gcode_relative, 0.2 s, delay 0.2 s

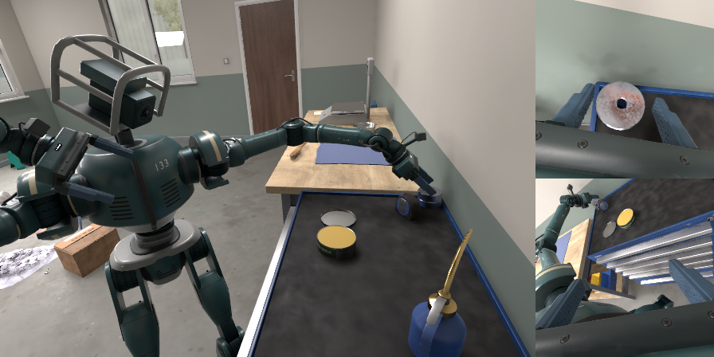R 255 -43 297, 23 81 -54, 77 -49 -41, 110. L 425 776 66, 59 44 -68, 61 -79 2, 76. Camera 886 -33 509, -80 42 -42, 50 86 -9

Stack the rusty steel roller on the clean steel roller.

T2 G91 G1 X-18.8 Y-14.7 Z32.1
